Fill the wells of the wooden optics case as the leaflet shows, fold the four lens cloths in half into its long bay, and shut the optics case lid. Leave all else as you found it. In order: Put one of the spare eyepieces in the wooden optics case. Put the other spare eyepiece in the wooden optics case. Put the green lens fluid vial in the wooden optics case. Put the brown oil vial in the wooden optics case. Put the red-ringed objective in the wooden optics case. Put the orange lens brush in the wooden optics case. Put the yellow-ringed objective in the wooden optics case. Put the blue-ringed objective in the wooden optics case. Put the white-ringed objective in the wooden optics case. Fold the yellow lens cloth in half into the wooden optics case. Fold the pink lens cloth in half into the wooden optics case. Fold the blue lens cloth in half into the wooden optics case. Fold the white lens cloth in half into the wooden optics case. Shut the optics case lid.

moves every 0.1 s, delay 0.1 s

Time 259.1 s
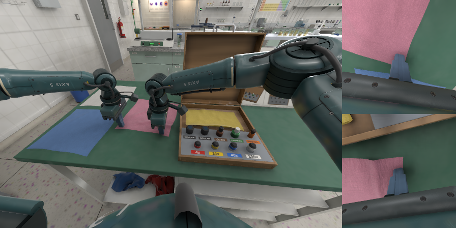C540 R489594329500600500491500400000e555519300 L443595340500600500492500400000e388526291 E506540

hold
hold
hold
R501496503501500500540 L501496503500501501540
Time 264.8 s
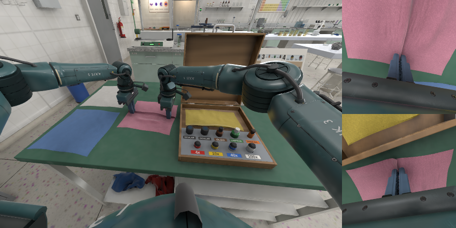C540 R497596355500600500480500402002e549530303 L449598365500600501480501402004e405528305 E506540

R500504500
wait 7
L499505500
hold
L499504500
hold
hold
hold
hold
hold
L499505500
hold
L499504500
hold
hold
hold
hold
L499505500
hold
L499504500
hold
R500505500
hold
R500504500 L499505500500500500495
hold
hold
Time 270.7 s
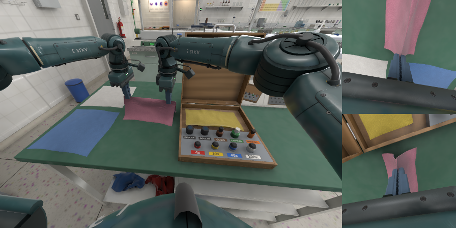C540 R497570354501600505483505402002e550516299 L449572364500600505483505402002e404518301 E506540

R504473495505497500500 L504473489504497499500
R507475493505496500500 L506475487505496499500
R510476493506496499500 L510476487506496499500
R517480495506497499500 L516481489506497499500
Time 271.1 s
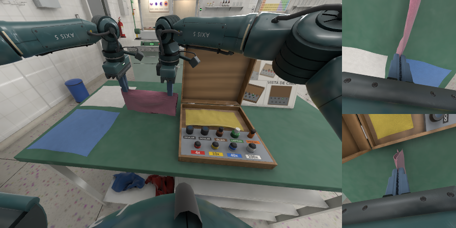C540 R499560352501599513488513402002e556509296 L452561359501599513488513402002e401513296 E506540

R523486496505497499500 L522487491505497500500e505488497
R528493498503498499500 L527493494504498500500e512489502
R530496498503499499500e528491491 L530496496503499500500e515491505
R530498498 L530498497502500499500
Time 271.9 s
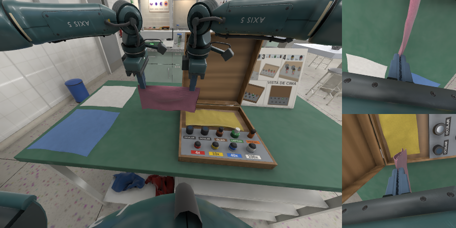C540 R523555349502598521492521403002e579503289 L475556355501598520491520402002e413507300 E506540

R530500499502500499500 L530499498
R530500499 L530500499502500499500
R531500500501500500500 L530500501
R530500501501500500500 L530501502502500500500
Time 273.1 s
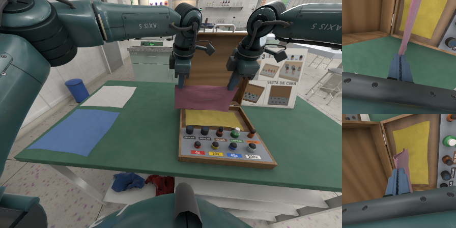C540 R561556352502597525492525404002e603508278 L513557358501597525492525404002e446507307 E506540

R528505512 L527505512
R525508515 L525508515
R522509517 L523509517
R515511517501500500500 L516511517
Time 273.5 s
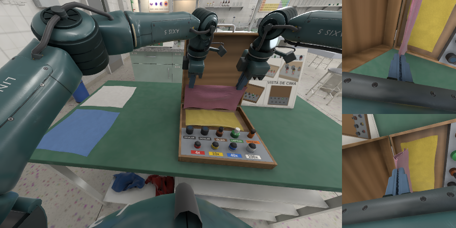C540 R572559358502597525492525404002e605512278 L523560363501597525492525403002e461512307 E506540

R509512515 L509512515
R504511511 L504510512
R502508508 L502508508
hold
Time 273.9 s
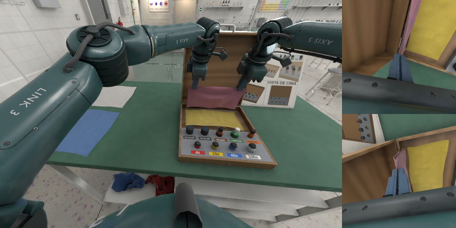C540 R574563363502597526492526404002e604514281 L526565368502597525492525404002e467517307 E506540

L500501501
hold
hold
R500500500
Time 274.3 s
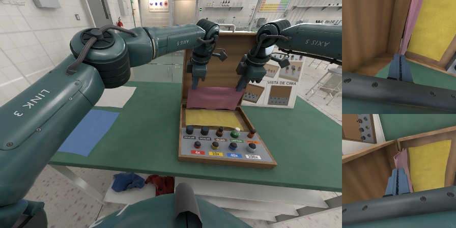C540 R574563363503597526492526404002e604515281 L526565369502597525492525404002e467517307 E506540

hold
hold
hold
hold
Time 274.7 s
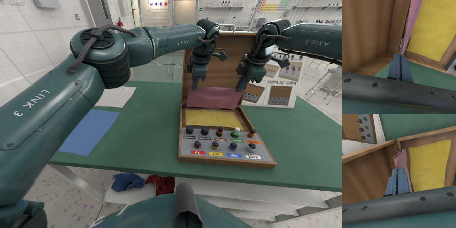C540 R574563363502597526492526404002e604515281 L526565368502597525492525404002e467517307 E506540

hold
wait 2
R500501500 L500501500
R500503500 L500502500500501500500
R500505500 L500504500
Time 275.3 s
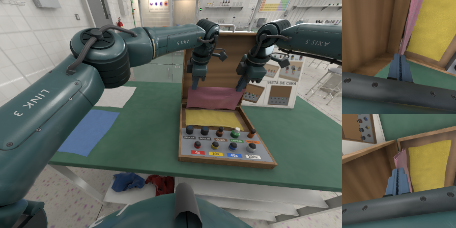C540 R574563363502597526492526404002e604515281 L526565368502597525492525404002e467517307 E506540

R500506499 L500505499
R500506499 L500505498500500499500
R500506499500501501500 L500505498
R500505498 L500505498
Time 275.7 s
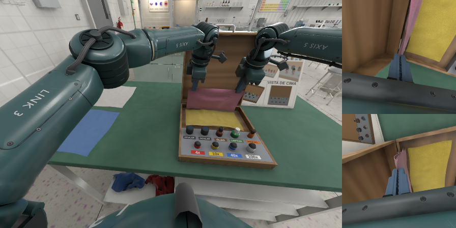C540 R574566363502597526492526404002e604516281 L526567368502597525491525404002e465518308 E506540

R500504496e502498497 L500504496
R499504495 L499503496
R499503495 L499503495
R500503495 L499503496
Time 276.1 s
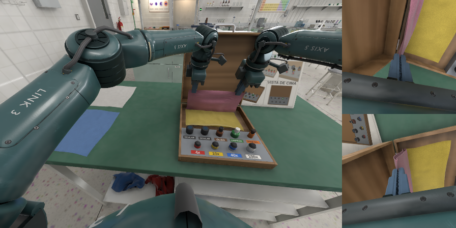C540 R574567361502597526491526404002e606515280 L526569367503597525491525404002e463517308 E506540

R500503495 L500503495
R500503495 L499504495
R499503495 L499504495
R499504495 L499504496
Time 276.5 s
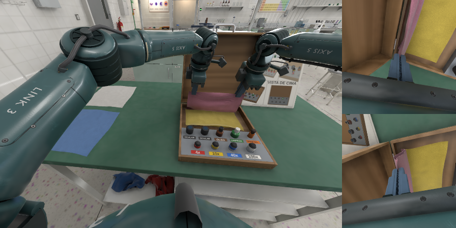C540 R574568359502597526491526404002e607515279 L526570365503597525491525404002e462517308 E506540

R500504496 L500504496
R500504496 L500504495
R500504496499500500500 L499504495
R500504495 L499504496
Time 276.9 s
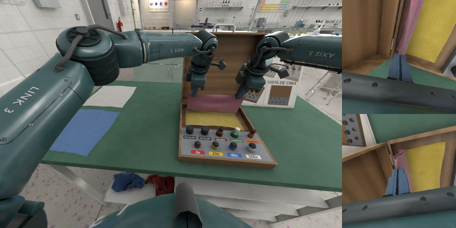C540 R574570357502597526491526404002e608516277 L526572362503597525491525404002e460517309 E506540

R500505495 L500504496
R500504496 L500504496
R499504496 L499504496
R499504495 L499504496499500500500e499496499
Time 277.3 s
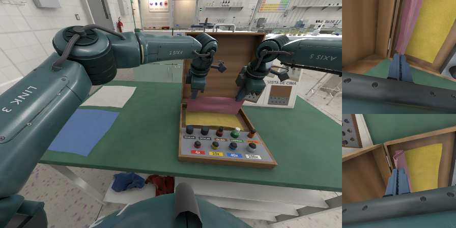C540 R574572356502597525491525404002e609516277 L525573361503597525491525404002e458517309 E506540

R500504495 L500504496e500497499
R500504496499500500500 L500504495
R499504496 L500505495
R499504496 L499504496
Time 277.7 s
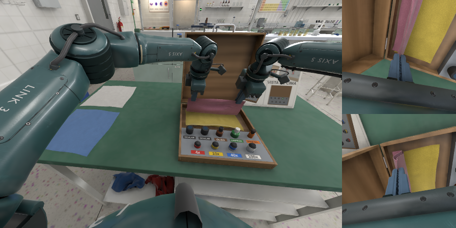C540 R573574354502597524491524403002e610517276 L525575359503597524491524403002e458516309 E506540

R500504495 L499504496499500500500
R500504496 L499504496
R500504496499499500500 L500504496
R500504496 L500504496
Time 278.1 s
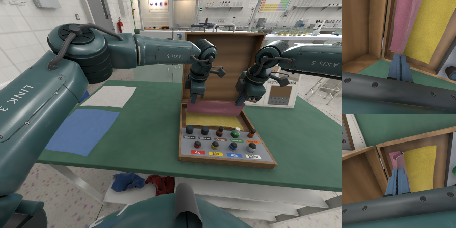C540 R573575352502597524491524403002e611517275 L525577357503597524491524403002e457516309 E506540

R500504495499500500500 L500504495499500501500
R499504495 L499504495
R499504496 L500504496
R500504496 L499505496
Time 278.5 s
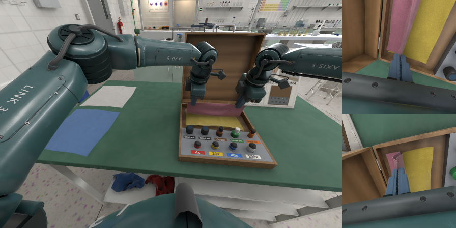C540 R573577350502597523491523403002e612518274 L525579355502597523491523403002e456516309 E506540

R500504496499500500500 L500505496
R500505495 L500504496499500500500
R499505495 L499504496
R500504496 L499504495
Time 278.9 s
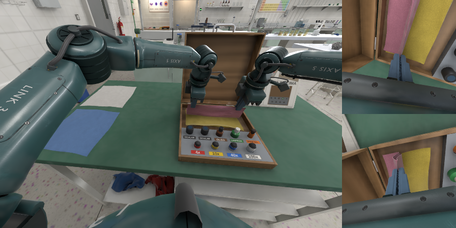C540 R573579348502598522491522403002e613519274 L525580354502598522491522403002e456517310 E506540

R500504496499500500500 L500504495
R500504495 L500504496
R499504495 L499504496499500500500
R499504496 L499504496
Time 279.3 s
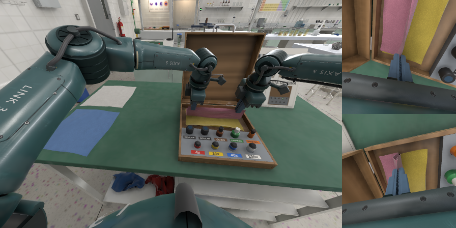C540 R573581346502598521491521403002e614519273 L525582351502598522491522403002e455517310 E506540

R500504496499500500500 L499504496499500500500
R500504495 L500505496
R500504495 L500505495499500500500
R500505496499500500500 L499504495
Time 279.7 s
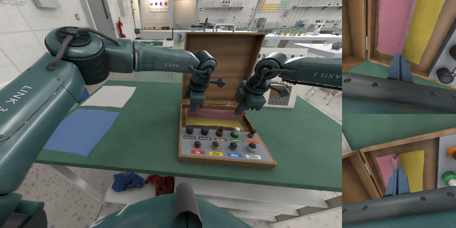C540 R572582344502598520491520402002e614520272 L524584350502598520491520403002e454517310 E506540

R500504496 L499504496
R499504496 L499504496499500500500
R500504495499500500500 L500504495
R500505495 L500504496
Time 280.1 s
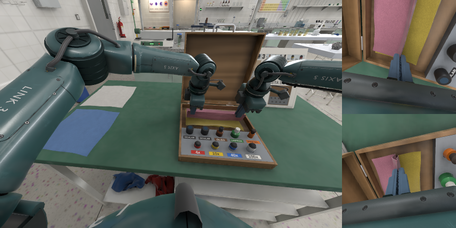C540 R572584343502598519491519402002e615520272 L524586348502598519491519402002e454518310 E506540

R500504496 L500504496
R500504496499500500500 L499504496499500500500
R499504495e500498499 L499504495
R499504495499500500500 L499504496499500500500
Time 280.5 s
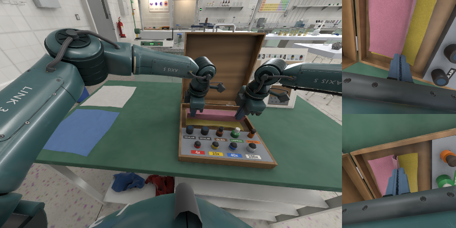C540 R572586341502598518491518402002e615521271 L524587346502598518491518402002e453518311 E506540

R499503496 L499504496499499501500
R500504496499500500500 L499504496
R500505495 L500505495499500500500
R500504495499500500500 L500504495
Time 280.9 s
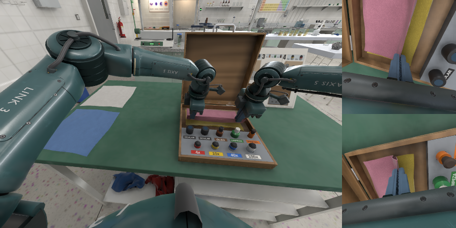C540 R572588339502599516491517402002e616521271 L524589344501599517491517402002e453518311 E506540

R500504495499500500500 L499504495498500500500
R500504495498500501500 L499504496
R499504495 L500504496
R500504496499500500500 L500504495499500500500
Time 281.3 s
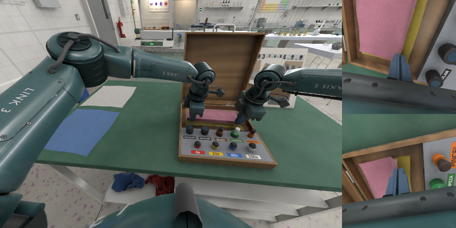C540 R572589337501599514491514401002e616522270 L524591342502599515491515402002e453519311 E506540

R500504496499500500500 L499504495498500500500
R500503496 L499504496
R500502497499500500500
L500501499
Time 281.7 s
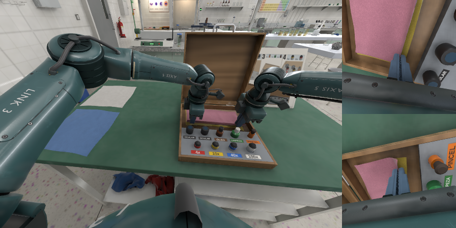C540 R572591335501599513491513401002e617522270 L523592340502599513491513401002e452520311 E506540

hold
hold
R500500500500500500522 L500500500500500501522
hold
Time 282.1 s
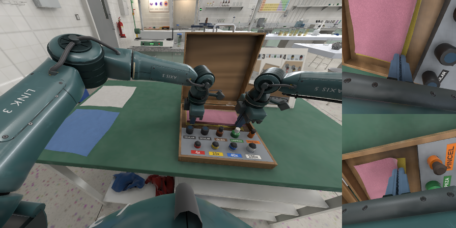C540 R572591335501599513491513401005e617522270 L523592340501599513491513401005e453520311 E506540

hold
hold
hold
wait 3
R500487499499500500500 L500487498499500499500
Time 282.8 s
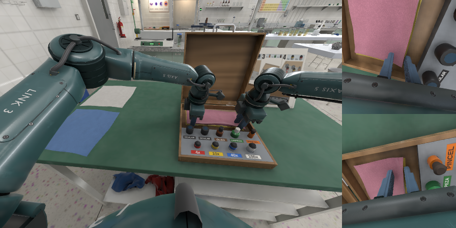C540 R572591335501599513491513401024e617522270 L523592340501599513491513401024e453520311 E506540

R500474498 L499474496498500499500
R500466497498500499500 L499466495498500500500
R500468496497500499500 L500467495497500501500
R500468497496500500500e495486499 L500468496496500501500
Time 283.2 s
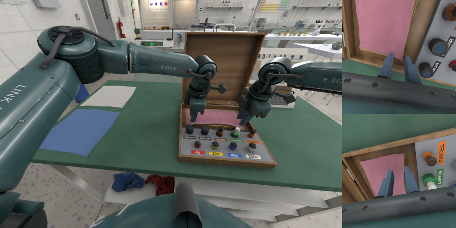C540 R572581334501599511491511401024e616518269 L523582339501599511491511401024e452515310 E506540

R500470497496500501500e495486499 L500470497496500500500
R500480498497500500500 L500481498497500500500
L500493500
R500500500499500500500
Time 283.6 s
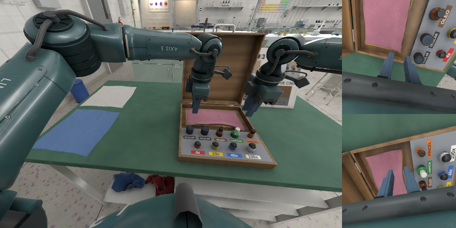C540 R572571333501600506491506401024e615514269 L523572338501600506491506401024e452512309 E506540

hold
hold
R492496498500500500516 L492496498499500500516
R483491497499500500500 L482490496
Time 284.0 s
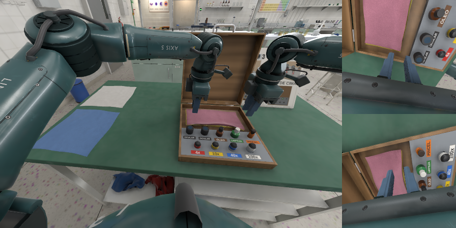C540 R571571333501600506491506401024e614514269 L523572338501600506491506401025e451512309 E506540

R471484495498500500500 L470484495498499500500
R463482494497500501500 L463483494497499501500
R458488495 L458488495
R455494496498500500500e475488518 L455494497498500501500
